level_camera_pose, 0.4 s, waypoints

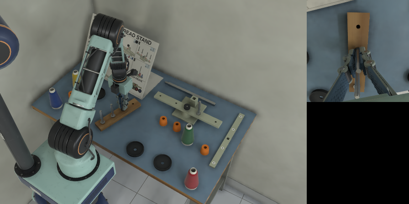R -156 1268 1084, 0 100 -1, 84 0 -55, 11. Base. Camera 2083, -1 75 66, 100 1 0
R461817521500600499584500445011 B500500500

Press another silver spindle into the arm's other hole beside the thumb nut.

R461815521500600499584500445000
